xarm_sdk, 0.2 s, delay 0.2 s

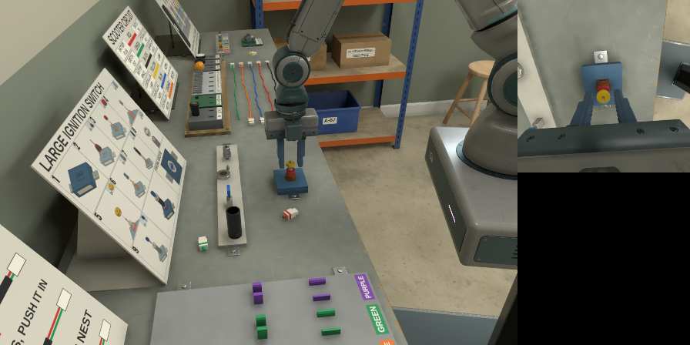R 475 -59 64, 0 0 -100, -97 -25 0, 31. Base. Camera 404 759 567, 15 -83 -54, -99 -15 -4
arm.set_servo_cartesian([475.2, -58.7, 64.5, 179.9, 0.1, -75.8])
arm.set_gripper_position(243)
base.move(0.0, 0.0, 0.0)

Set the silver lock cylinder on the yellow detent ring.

arm.set_servo_cartesian([522.1, -82.1, 97.0, 179.9, 0.1, -75.8])
